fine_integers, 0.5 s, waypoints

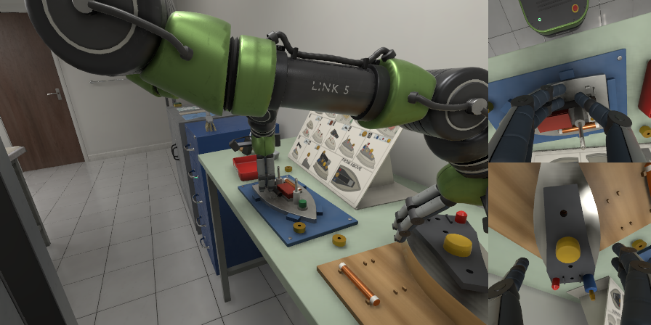R 636 -351 77, 19 24 -95, -77 64 0, 126, tips 0 -72 146, 12 71 147, -12 71 146. L 489 13 50, 0 -1 -100, 33 94 -1, 13, tips 0 16 145, 12 -14 147, -12 -15 146. Base. Camera 235 -558 344, 31 89 -35, 93 -35 -8
63576,-35100,7678,-12111,25833,1974,12610,0,-7213,14589,1151,7109,14680,-1152,7119,14619,48851,1325,5006,-5306,-30950,127,1345,0,1618,14548,1151,-1386,14660,-1152,-1488,14629,0,0,0

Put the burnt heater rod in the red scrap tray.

63595,-35104,7662,-12113,25841,1977,12610,0,-7207,14594,1151,7101,14687,-1151,7112,14626,48854,1318,5953,-5334,-30957,137,1267,0,1603,14512,1152,-1410,14654,-1152,-1409,14655,49,-6,0
